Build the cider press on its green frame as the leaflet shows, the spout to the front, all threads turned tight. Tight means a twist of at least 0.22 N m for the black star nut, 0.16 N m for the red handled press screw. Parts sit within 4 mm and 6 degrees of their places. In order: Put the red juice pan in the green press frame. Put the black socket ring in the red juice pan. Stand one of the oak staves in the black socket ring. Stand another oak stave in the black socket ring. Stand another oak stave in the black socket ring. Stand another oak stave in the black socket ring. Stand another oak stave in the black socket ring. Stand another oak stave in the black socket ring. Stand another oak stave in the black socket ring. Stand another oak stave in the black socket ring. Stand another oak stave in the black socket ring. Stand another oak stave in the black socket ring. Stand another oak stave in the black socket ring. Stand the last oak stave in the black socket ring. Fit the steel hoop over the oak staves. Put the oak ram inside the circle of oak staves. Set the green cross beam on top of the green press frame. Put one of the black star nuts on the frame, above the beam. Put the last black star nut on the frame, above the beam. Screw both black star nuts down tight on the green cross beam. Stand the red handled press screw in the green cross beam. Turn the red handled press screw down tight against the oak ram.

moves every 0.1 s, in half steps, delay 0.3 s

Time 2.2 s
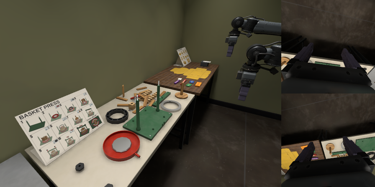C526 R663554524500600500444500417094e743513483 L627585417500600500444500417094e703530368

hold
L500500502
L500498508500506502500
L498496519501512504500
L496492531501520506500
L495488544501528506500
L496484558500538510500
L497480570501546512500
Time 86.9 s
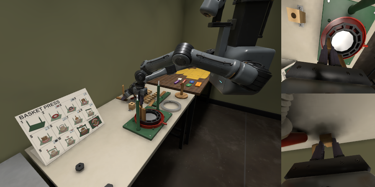C526 R451663563438570535450500413028e563589562 L495633484500600500583500444010e552535437

hold
R504484499500498500500 L500484502502498500500
R507456496498494500500 L503458505503494497500e499492488
R516444490495486503500 L504450511505484495506e499494484
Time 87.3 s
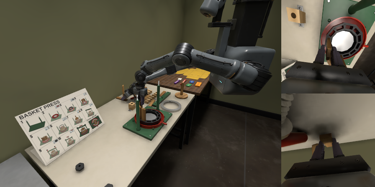C526 R451663563438570535450500413028e563589562 L495633484500600501583500444023e552535437

R531456483493474508500 L508462517509474494500e495500485
R544472476490466510500 L512474520510468492500e494500483
R551480473490464510500 L516482519512464489500
R549478471490464510500 L513484522512466489500
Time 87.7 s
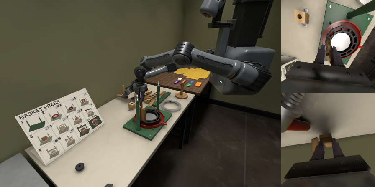C526 R453654561434570529457497410028e566586571 L496625486502600504587500451023e551533435

R547476472490464512500 L510484520510466488500
R548476473491464514500 L513484522509466486500
R549478473491464514500 L513484522509466486500
R551478471491466516500 L512484520509466486500
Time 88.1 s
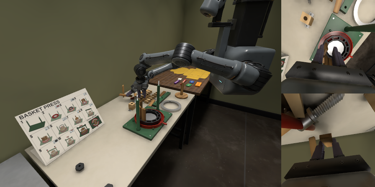C526 R464649556424565505483488402028e578584589 L499621491507599514597497475029e550534431

R549476471491466516500e552486540 L512484520509468486500
R549474473492466518500 L513484522507468484500
R550474475492466518500 L511482522507468484500
R552476475492468518500 L513484522509468484500
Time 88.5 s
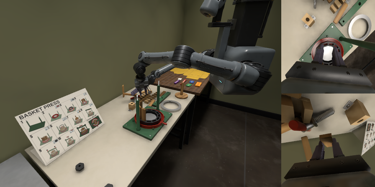C526 R475644550419556481510481402028e591582601 L502617495513596524599487501029e549536428

R551474473492468520500 L512484518506468482500
R551474471492468522500 L512482520506468480500
R550474475492470522500 L513482522506468480500
R552474477490470522500 L512484520506470480500
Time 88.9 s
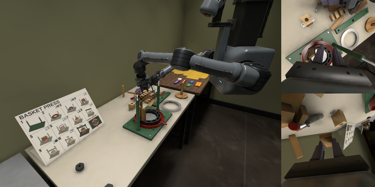C526 R486638544420543458536479409028e601580608 L504614500518593533594474524029e548538425

R552472475490470522500 L512484520506470478500
R552474475490472522500 L511482522506470478500
R552474477491472524500 L511480522504470479500
R554472476489472525500 L512484520503472477500
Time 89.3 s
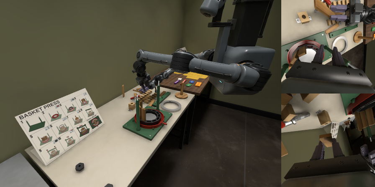C526 R498632538426527438559482422028e609579611 L507610504522588541580459544029e547541423

R554472476489474525500 L512484520503472475500
R551474479489476525500e504502501 L512482518503474477500
R545478482489478523500 L510484518504476479500e498510490
R537480484492482518500 L507486515502480481500e498502490
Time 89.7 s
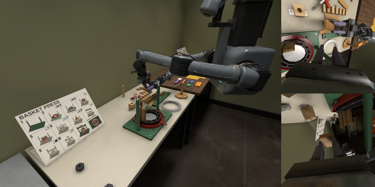C526 R509626533438509422577489437028e614580613 L510606509527583549560445558029e546545422

R530486487493488514500 L506490511501486485500
R519492494496492509500 L504494507500492492500
L503498503501496496500
hold
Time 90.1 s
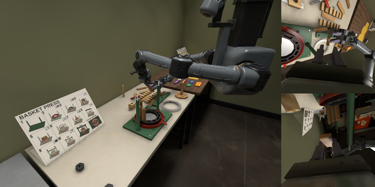C526 R518622529449496414586498449028e615580613 L512603512530578555542437565029e545547421

hold
hold
L505518513
L512536526502500500500
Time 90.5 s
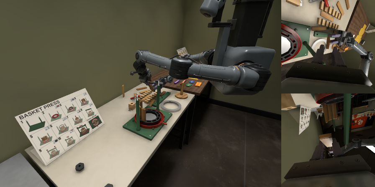C526 R520621529452492413588500452028e615581613 L512602513531576557537435567029e545547421

L517540531
L516534527
L507520515500500500500
hold
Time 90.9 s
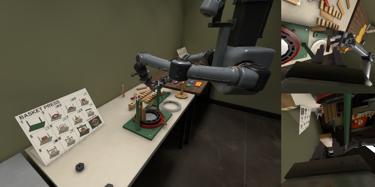C526 R520621529452492413588500452028e615581613 L514607517532576557536434566029e545550422

R500498498
L500500500500500500470
R500500500
hold
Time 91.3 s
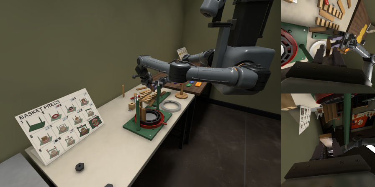C526 R520621529452492413588500452028e615581613 L515611520532575557536434566029e545553424

hold
hold
hold
R500500500500500500517
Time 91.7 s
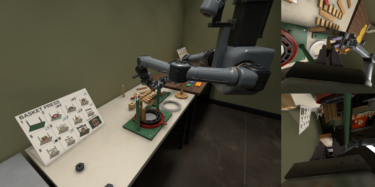C526 R520621528452492413588500452028e615581613 L515611520532575557536434566012e545553424

hold
hold
hold
hold
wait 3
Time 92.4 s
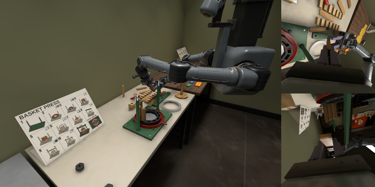C526 R520621528452492413588500452041e615581613 L515611520532576557536434566011e545553424

R501500504
R507504523504502499500 L499502494496496499500
R509510543512502499500 L495504487489492498500
R497518546522502499500 L492506481481486496500
R477520538530504498500 L489508478476482495500
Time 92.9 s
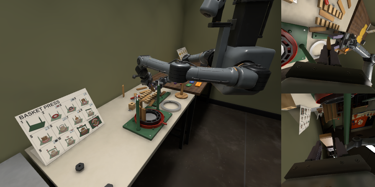C526 R521621529452493413588500452045e615581613 L515611519532576557536435567011e545553424

R470522531534504497500 L486508472475478497500
R469522529536504496500 L485508468475476499500e505474503
R472522531538502496500 L487508470475476497500e505466505
R472522533538502496500 L487508470475476499500e506470509
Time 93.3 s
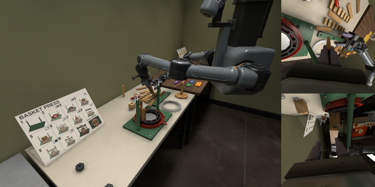C526 R519625538450509414586508450045e619576615 L514612515528583549526444579010e546551426

R470522533536502494500 L486508472475474499500e506474511
R472522531536500494500 L487508470476474501500e507474515
R474522530536498494500 L487508470476474503500e507476515
R472522533536498494500 L487508470476474503500e509474514
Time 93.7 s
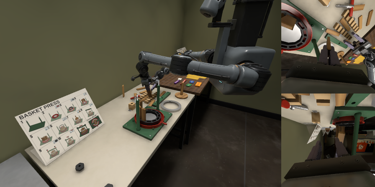C526 R512630545449534421586519452045e617571615 L510614508520591537509461591010e546545427

R472522533538498494500 L487508470478472503500e510472516
R472520533537498492500 L485508470478472505500e510476516
R472520533535496492500 L485506470479474507500
R475520534535494492500 L487506470479474507500
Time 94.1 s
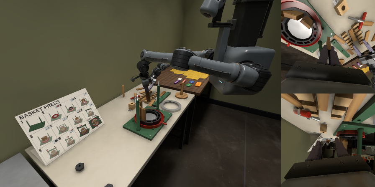C526 R507634551451553431587527459045e612569614 L508616503514596525492476597010e548540429

R475520534535494491500 L487506470479472507500e510484520
R475520534535496491500 L488510472481472508500
R475520534535494491500 L489520478485478507500
R475518534534494489500e440478468 L492530483491486504500
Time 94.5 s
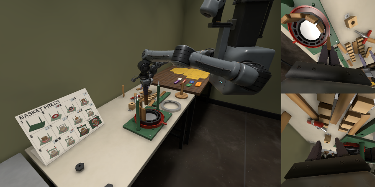C526 R500639560457574448590532472045e603566611 L505618495505599510470492595010e550536433

R475518534534494489500e437476464 L496522493494494501500
R473516534534492489500
R475518536534492487500
R475518536532492487500
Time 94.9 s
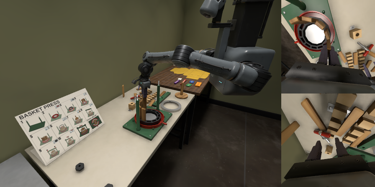C526 R495644567466588468594531484045e591562605 L503623491501600500457500590010e551536436

R475516534532492487500
R477516534534492485500
R475516534533490483500
R475516536531490483500
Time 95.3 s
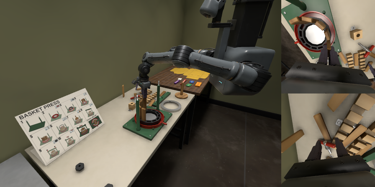C526 R489647575476596489597524497045e578559595 L503623491500600499457501590010e551537437

R479516535529492484500
R482518530527492484500
R484522512522494487500e457554376
R488528490516496490500e474552395
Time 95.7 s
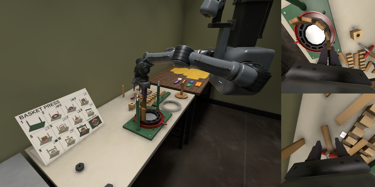C526 R484650583488599511599511509045e564559577 L503623491500600499457501590010e551537437

R493522485e489536441
R499510494504498499500e498518480
Re500504498
hold
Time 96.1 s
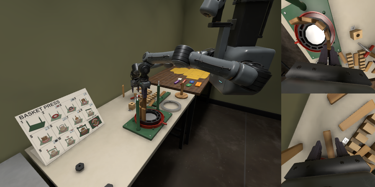C526 R481655585496597525599500514045e555569553 L503623491500600499457501590010e551537437

L500500498
hold
hold
R500502498
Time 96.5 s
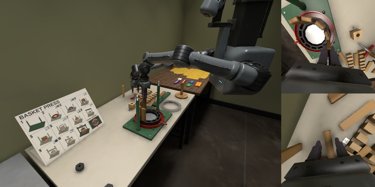C526 R481655585496597525599500514045e555571550 L503623491500600500457501590010e551537437

hold
hold
hold
R503516483 L500514502500498502500
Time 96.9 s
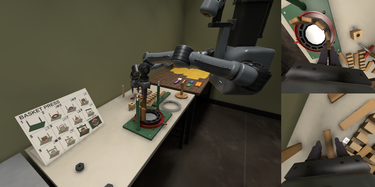C526 R481656584496597525599500514045e555571550 L503623491500600500457501590010e551537436

R505534464 L500526502
R509544455 L502532500
R508540459 L502532500
R501522477 L500532502
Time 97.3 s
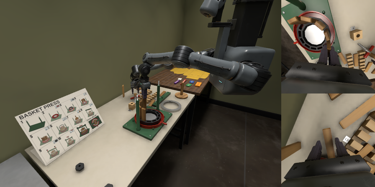C526 R481658582496597525599500514045e555571550 L503625491500600500456500590010e550537436

L500532500
L500520500
L500506500
hold
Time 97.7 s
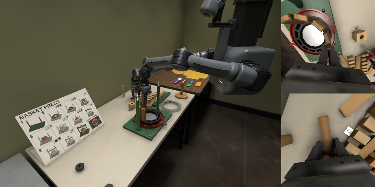C526 R482665575496597525599500514045e555574548 L503632491500600500456500590010e550541436

R502500500500500500460
R502500500500500500460
R500500502500500500460
hold
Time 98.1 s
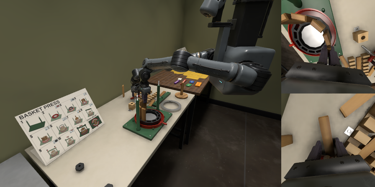C526 R482665575496597525599500514045e555574548 L503633491500600500456500590010e549543436

R500500500500500500460
R500500500
hold
hold
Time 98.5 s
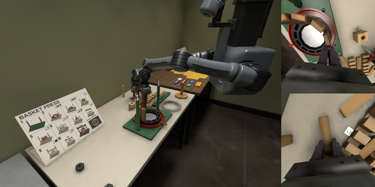C526 R482665575496597525599500514029e555574549 L503633491500600500456500590010e549543436

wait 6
R500498502
hold
hold
hold
L500502500500500500513
hold
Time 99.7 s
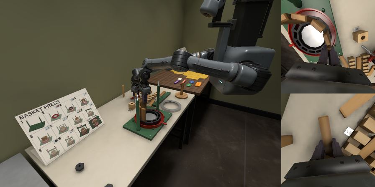C526 R482665575496597525599500514028e555574549 L503633491500600500456500590010e549543436

hold
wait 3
R499488513 L500482500502502500506
R495466534 L500452500503504497500
R494448540498492500500 L498436500505512495500
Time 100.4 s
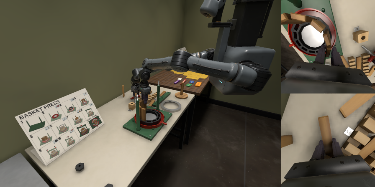C526 R482665575496597525599500514028e555574549 L503633491500600500456500590023e549543436

R496438521494480501500 L498442498508520490500
R500436502493474504500 L500452498512524487500
R510442478491468504500 L501454496514528487500
R516448458491464506500 L503450495516530486500
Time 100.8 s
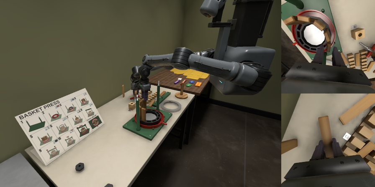C526 R482658580495597525599501516028e555569553 L503625491502600502460499592029e550538435

R520450451491464508500 L503450495516532486500
R524452448491464508500 L501450496517532486500
R523456446491464508500 L502450498519530486500
R523456446493464508500 L499450496520530488500
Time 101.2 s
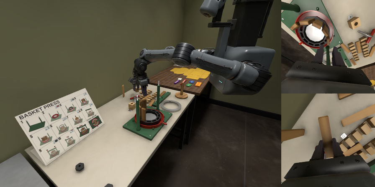C526 R483645577487598517592506539028e562554573 L503614490513599511480492598029e551533433

R525456446493464508500 L499450494520530490500
R525456446494464509500 L501450496520530490500
R523456446496464511500 L501450496523528491500
R523454446497464513500 L501448496523528491500
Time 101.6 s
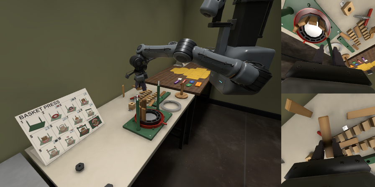C526 R488635565477597507577514562028e570546585 L503603489526595520502479598029e553529435

R523454444497464513500 L501448494523528491500
R525454446499466513500 L501448496525526493500
R526454447499466515500 L499448496527526492500e496492472
R523454446499466516500 L499448494527526494500
